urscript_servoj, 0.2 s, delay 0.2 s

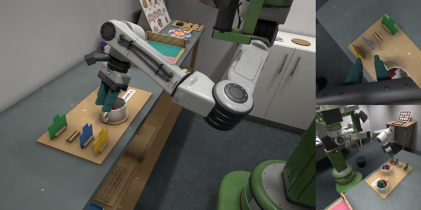R joints -86 77 76 108 -58 -100 110, 741 306 143, 23 33 -92, 83 -56 0, 32. Torso joints 373. Camera 448 833 579, 18 -79 -58, -96 -28 9
servoj([-1.4980, 1.3411, 1.3184, 1.8886, -1.0168, -1.7499, 1.9194])
rq_move(169)
set_torso([0.373])

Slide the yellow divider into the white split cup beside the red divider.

servoj([-1.4685, 1.4218, 1.3944, 1.7289, -1.0336, -1.8099, 1.5134])
set_torso([0.375])
